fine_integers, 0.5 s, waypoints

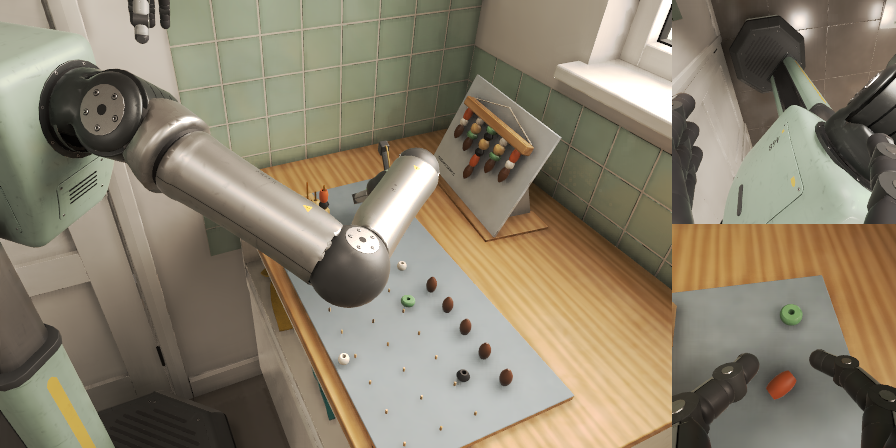R 497 -471 65, 64 41 -66, 60 -80 8, 39, tips 0 -29 145, 23 102 129, 0 28 146, -23 103 129. L 226 -169 481, -22 3 -98, -82 -55 17, 126, tips 0 76 145, 23 -74 147, 0 -74 147, -23 -74 147. Camera -411 -705 728, 73 27 -63, 35 -94 1
49654,-47145,6474,-25450,-8965,-11967,3880,0,-2889,14504,2303,10239,12894,0,2761,14640,-2303,10263,12906,22641,-16876,48089,26791,-14532,-3152,12610,0,7574,14486,2303,-7407,14654,0,-7407,14654,-2303,-7407,14654

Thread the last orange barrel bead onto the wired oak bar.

49711,-47117,7797,-23592,-15211,-7367,3852,0,-2881,14512,2303,10245,12887,0,2786,14641,-2303,10257,12913,22682,-16886,48069,26790,-14536,-3149,12610,0,7574,14486,2303,-7408,14653,0,-7408,14654,-2303,-7407,14654
